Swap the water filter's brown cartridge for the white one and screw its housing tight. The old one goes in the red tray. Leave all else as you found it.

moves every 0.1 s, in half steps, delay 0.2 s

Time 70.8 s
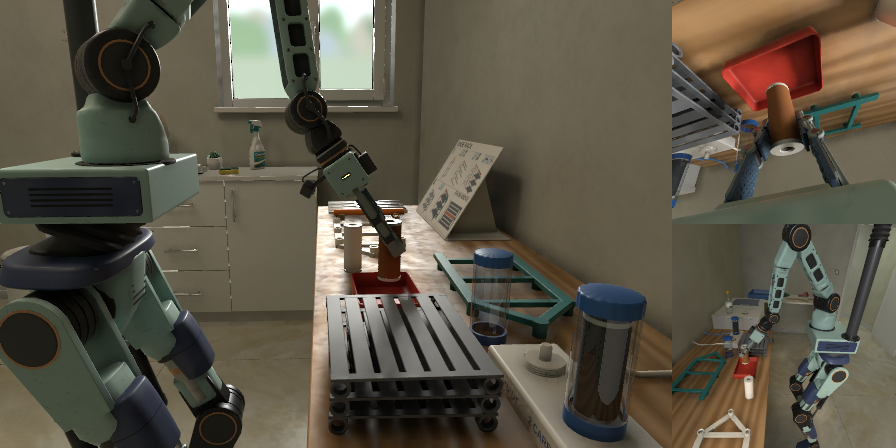C513 R525559457557582497504500600040e463417472

R498540501e528538525
R501548502
R499542503
R497534499
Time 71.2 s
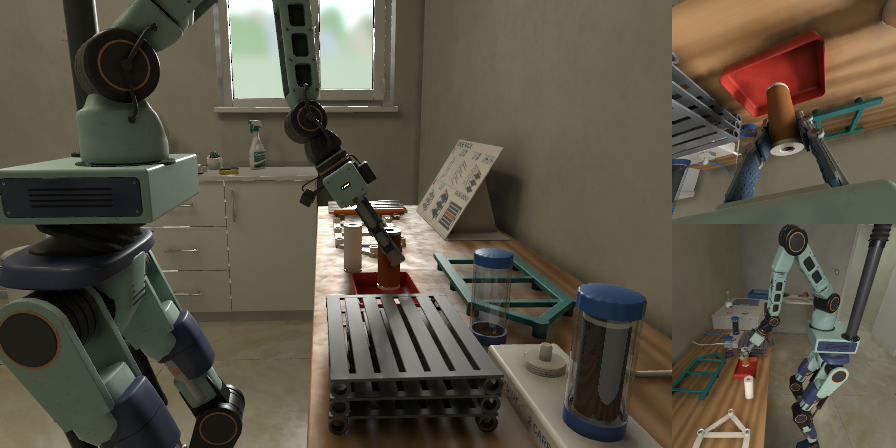C513 R524564457557582497504500600040e466421474

R499524498
R500512500
hold
hold
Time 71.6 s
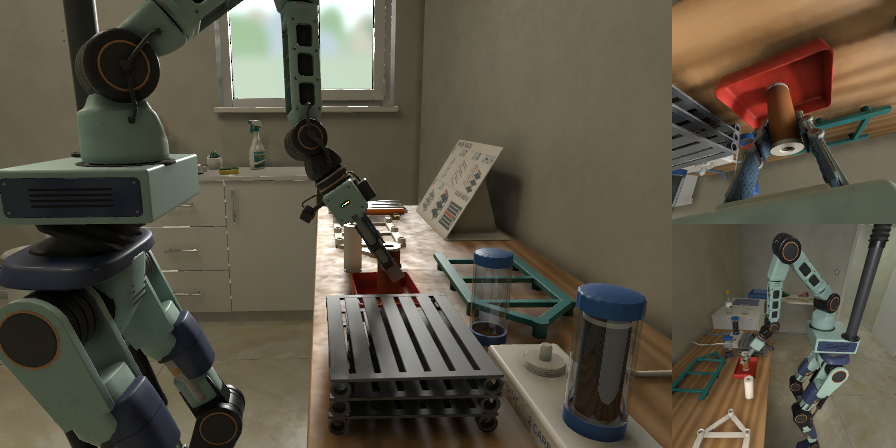C513 R524571457557582497504500600040e472429477

hold
R500500500
R500504500
R500506500
R500500500
hold
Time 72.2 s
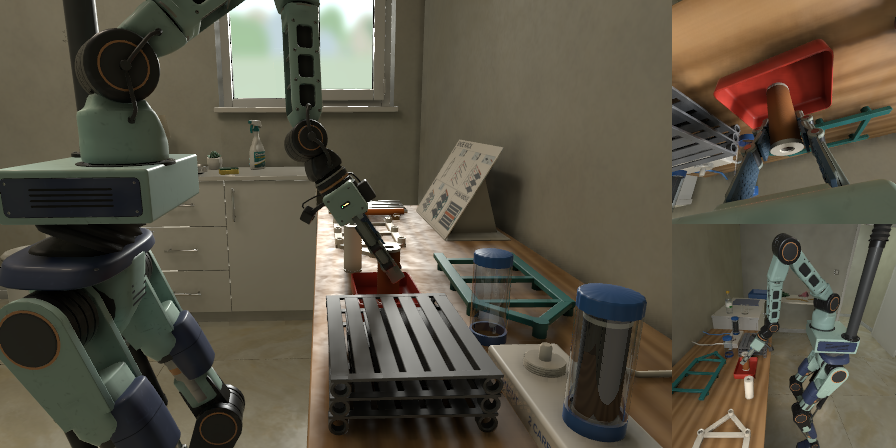C513 R524571457557582498504500600040e472429478

hold
hold
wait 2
R500500500500500500530
hold
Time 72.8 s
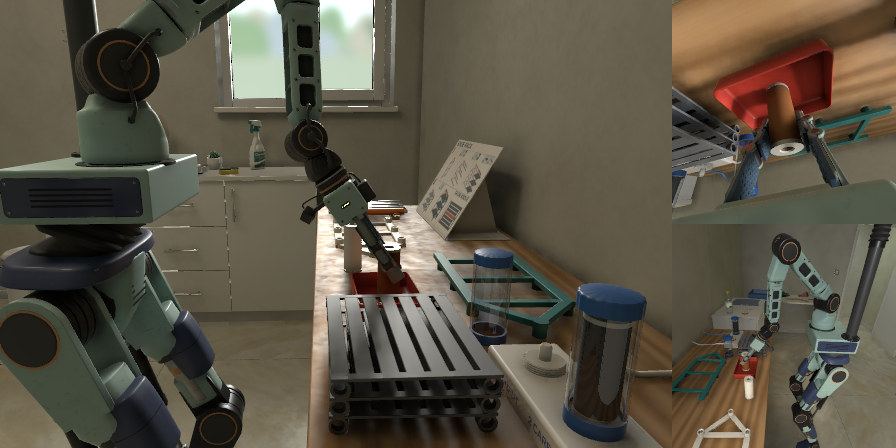C513 R524571457557582498504500600040e472429478

hold
hold
hold
hold
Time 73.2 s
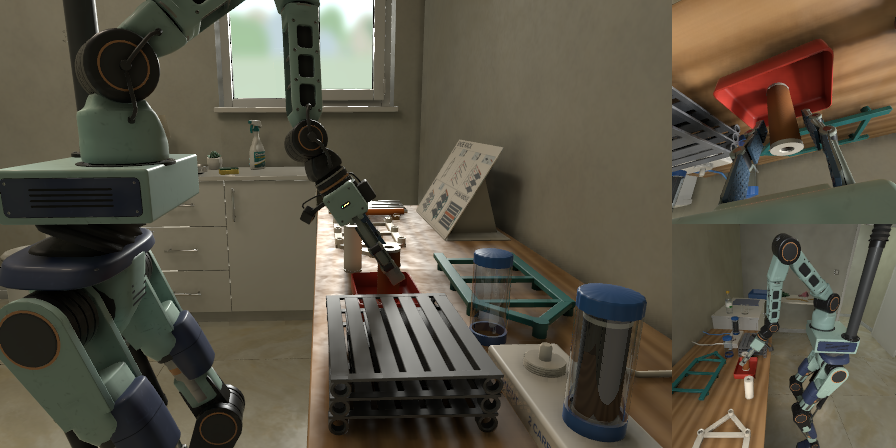C513 R524571457557582498504500600069e472429478

R500498500
R491478501
R481452500
R474432500
R473424503
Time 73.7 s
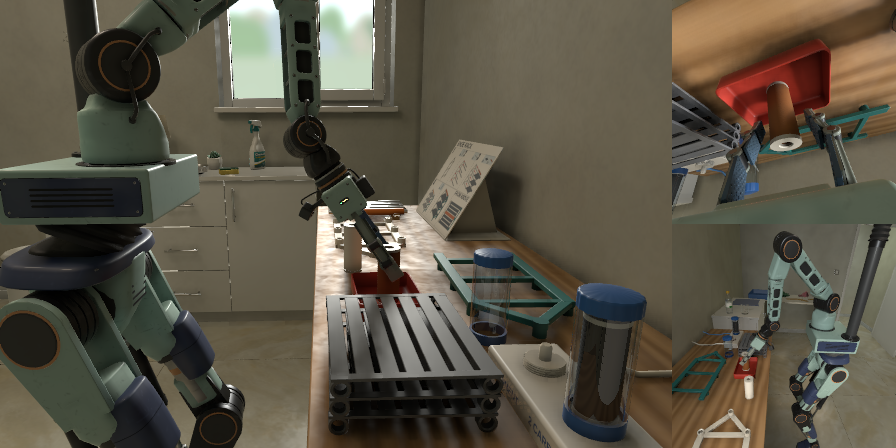C513 R523568457557582498504500600070e471427477

R480426528500496500500
R487432556500488500500
R493446581499482503500
R494460597499480503500
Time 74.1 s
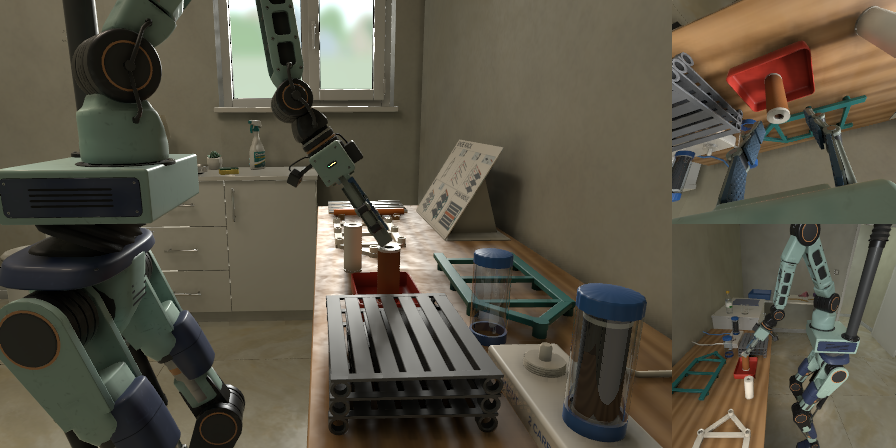C513 R518552461557582499502500600070e456413472

R488470601500478500500
R475476605500476500500
R460488596502476499500
R448498589502476499500
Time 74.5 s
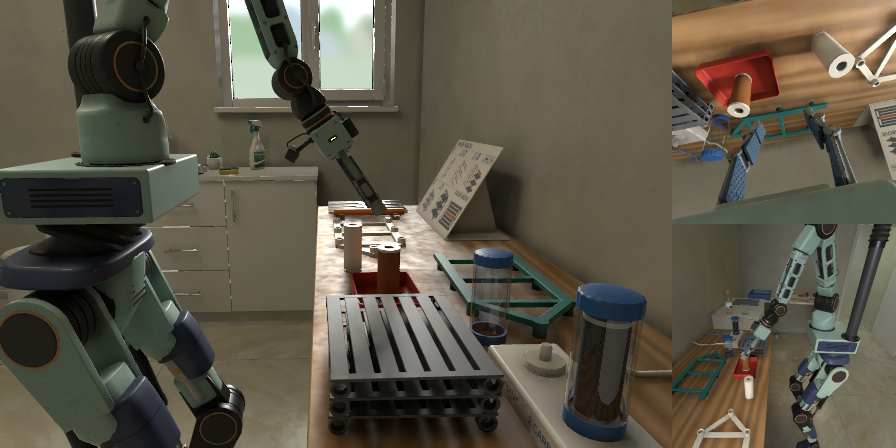C513 R516543482556583508486500599070e442406473

R448512574501480497500
R452524558501484497500
R465534537502488499500
R480536518501494502500
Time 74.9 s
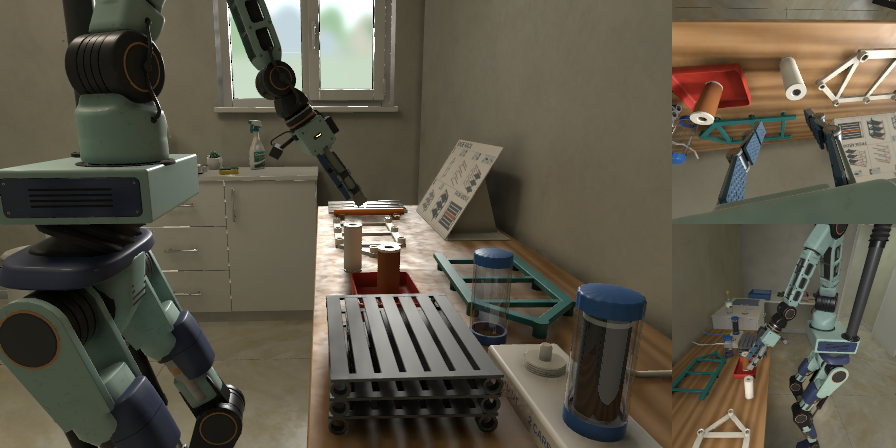C513 R505544500555582517470500596070e433406478

R492524505501496502500
hold
R500500500
hold
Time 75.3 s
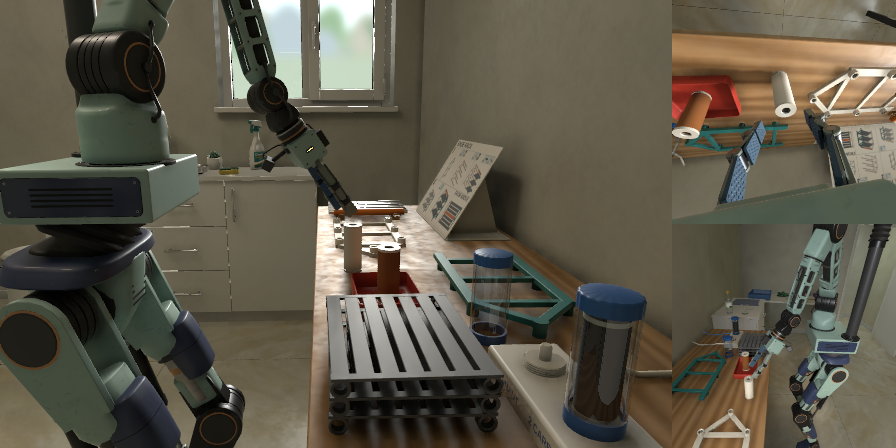C513 R501550504554582520466500594070e435410484

hold
hold
R509520506e511518524
R518542512
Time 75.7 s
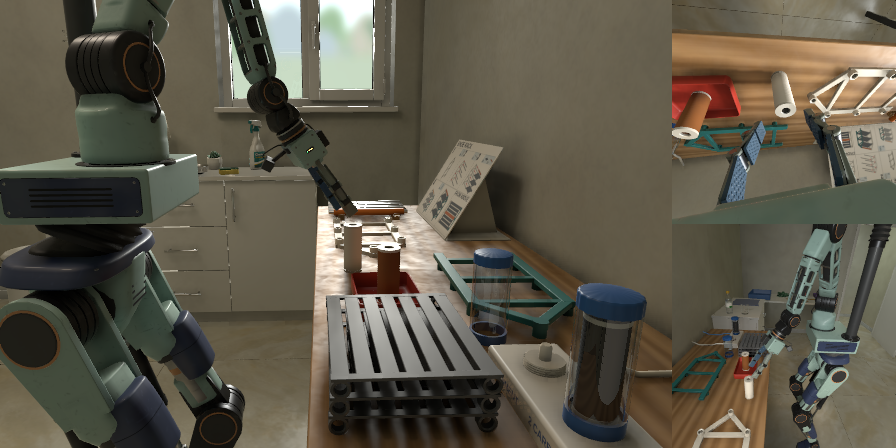C513 R501550504554582520466500594070e436410484

R522560515
R520564513
R515562509
R513554506
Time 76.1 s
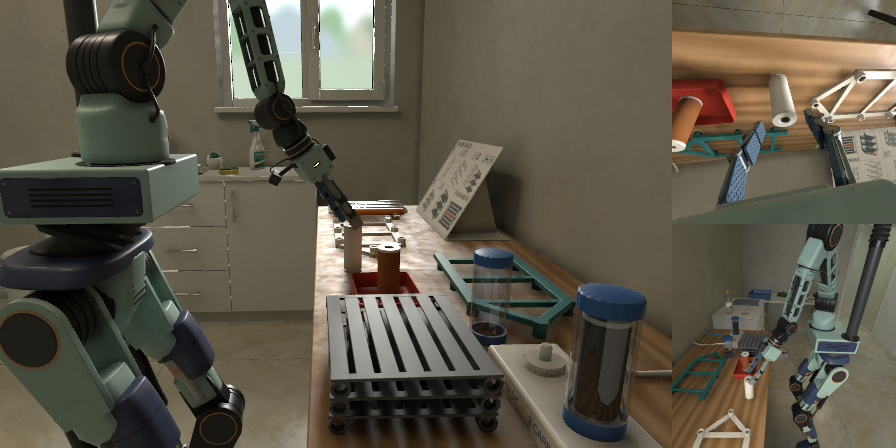C513 R505560506554582520466500594070e441417491

R509542503
R507528503
R504516502
hold
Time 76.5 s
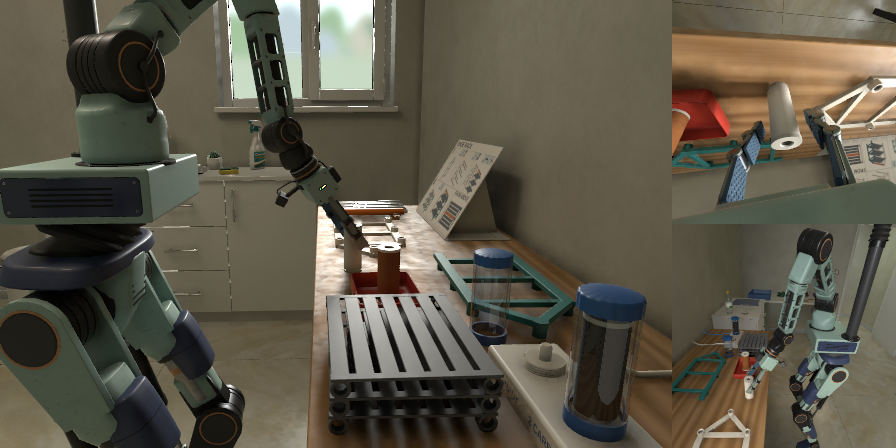C513 R508570507554582520466500594070e449427498

hold
hold
R499500498500500500460
hold
hold
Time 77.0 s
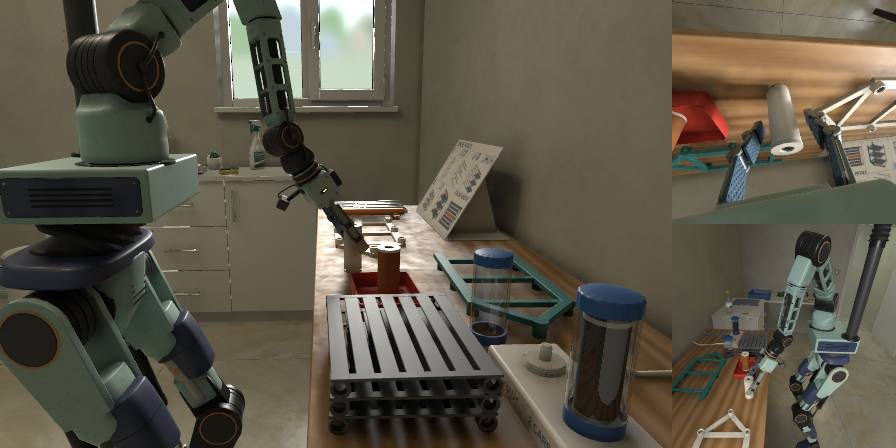C513 R508572508554582520466500594070e450429499

hold
hold
hold
hold
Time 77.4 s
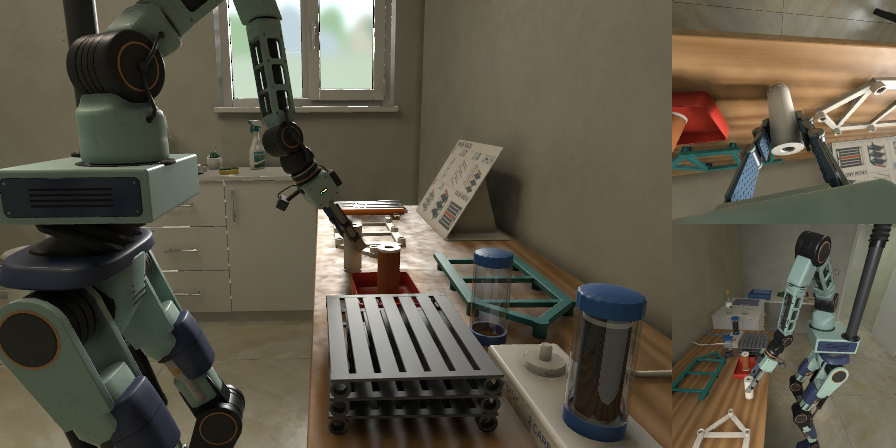C513 R508572508554582520466500594041e450429499

hold
R500474500500502500500
R502448499
R504424488500504500500
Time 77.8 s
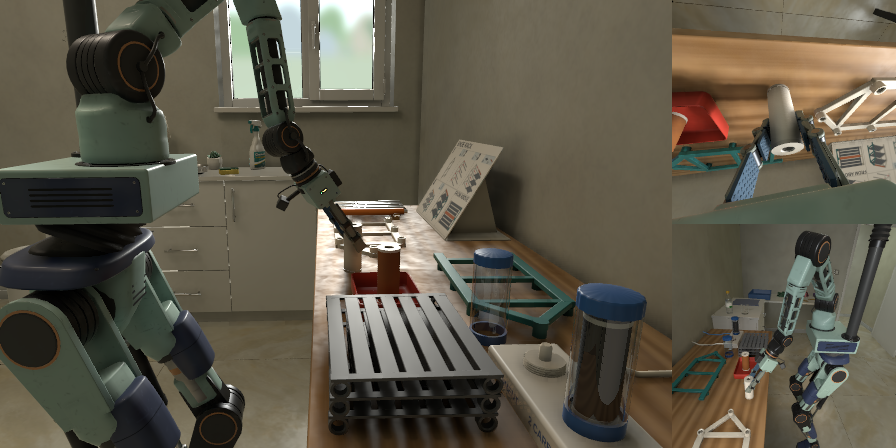C513 R508571507554582520466500594040e450429499

R505416475498506501500
R510414457499510503500
R517420439500512500500
R522432424500512500500
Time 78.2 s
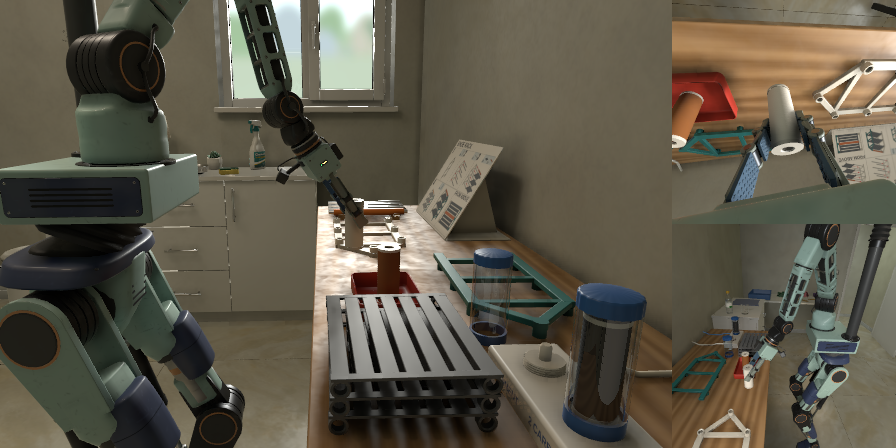C513 R509555504554582518469500595040e443416490

R524444413498512501500
R527456406498512501500
R529464402498512501500
R532472400498514501500
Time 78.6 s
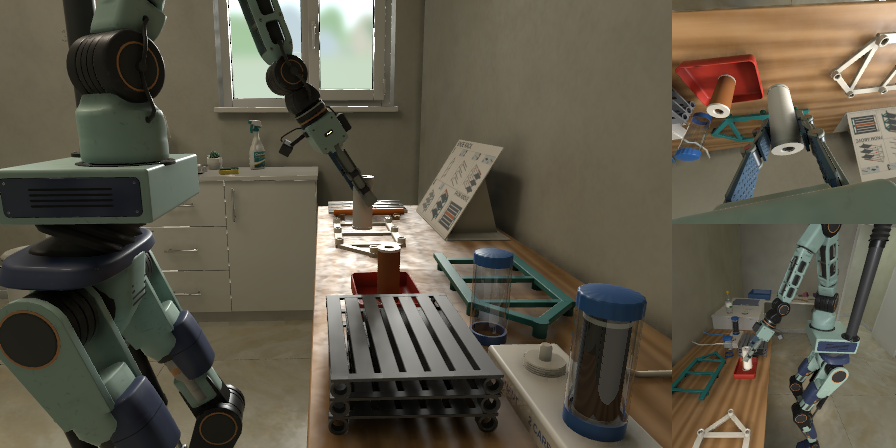C513 R513541486554583513478500598040e438405473

R535478400500514500500
R536486398500514500500
R539490398500514500500
R541494402500514500500
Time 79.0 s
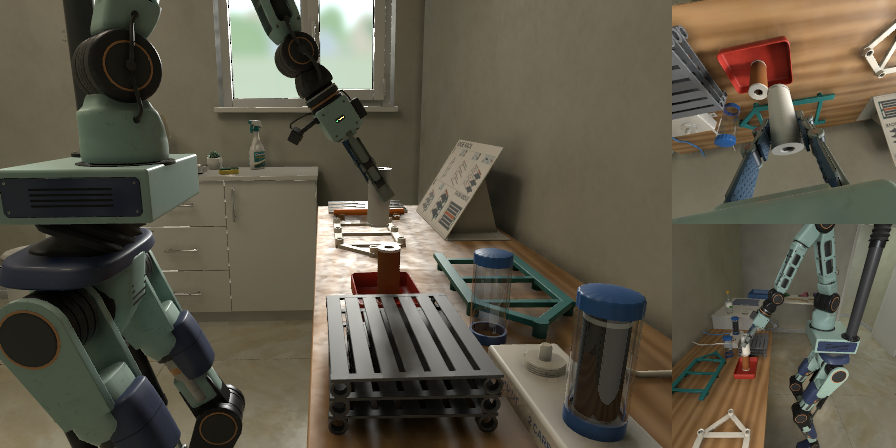C513 R520535464555583507487500599040e439400458

R542496400498516501500
R544500399498516501500
R545502401499514498500
R547506400501514497500
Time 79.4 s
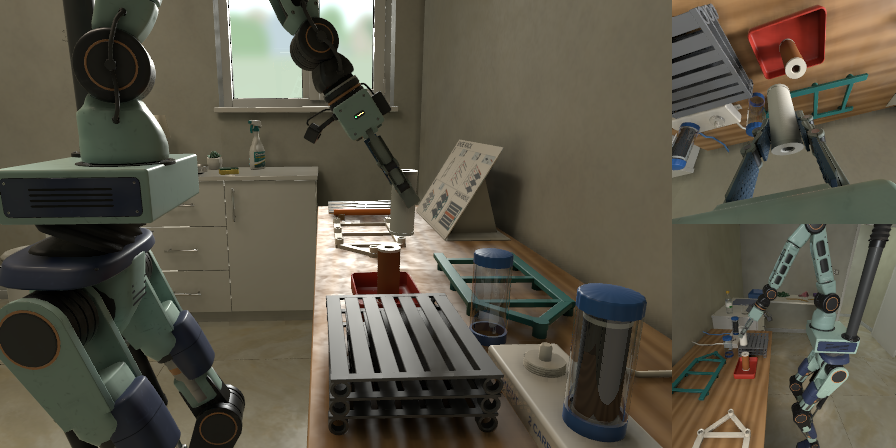C513 R529534443555584501498500600040e444400446

R549508403499514498500
R550510405499514498500
R553512406499514498500
R555514404501514497500
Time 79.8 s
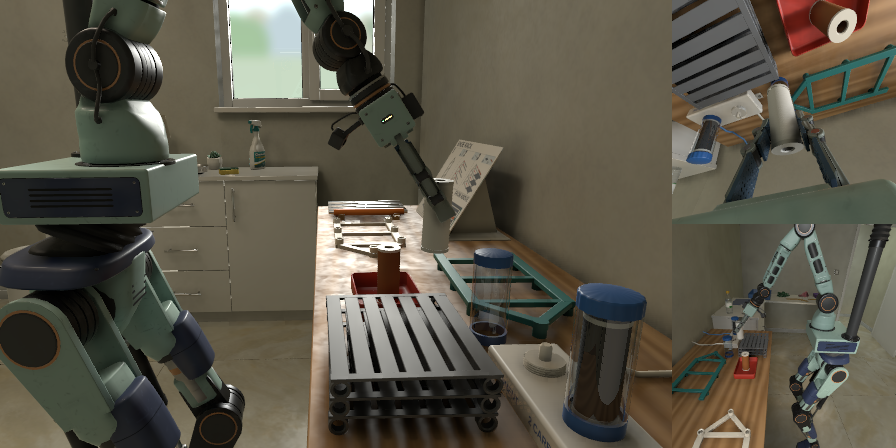C513 R539535421555583495508500600040e452403435

R557516408501512497500
R558520409501512497500
R557524412499512498500
R554526419498510497500
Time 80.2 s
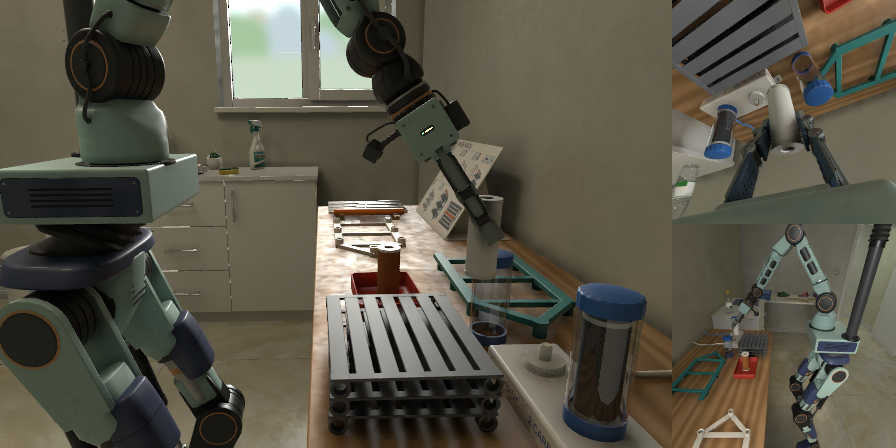C513 R552539398555583490519500598040e462412418

R548528428498508497500
R536532445499506498500
R525534465499504498500
R513530484
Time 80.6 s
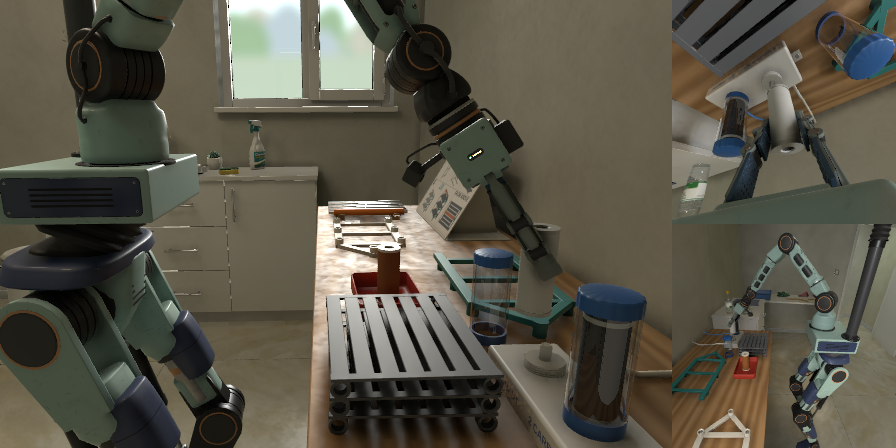C513 R562545384555582486525500597040e468419410

R503524498
R498514501
hold
hold
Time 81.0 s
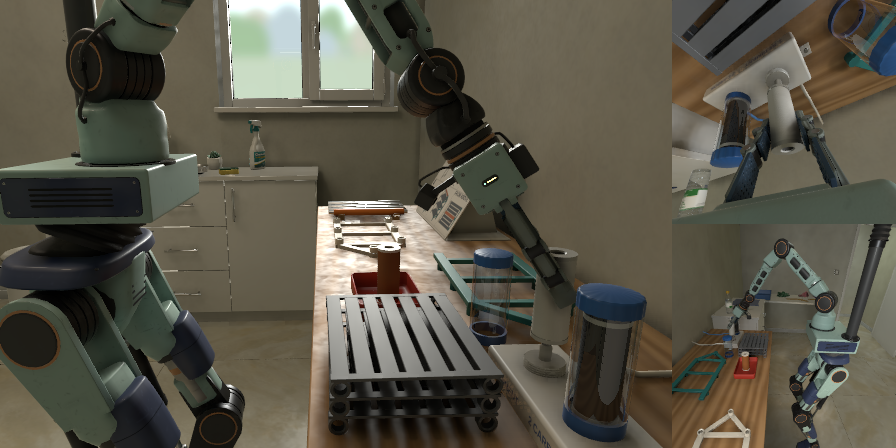C513 R564551381556582485526500597040e473425408

R501500502
R501504504
R501508504
R499510503
R500510500
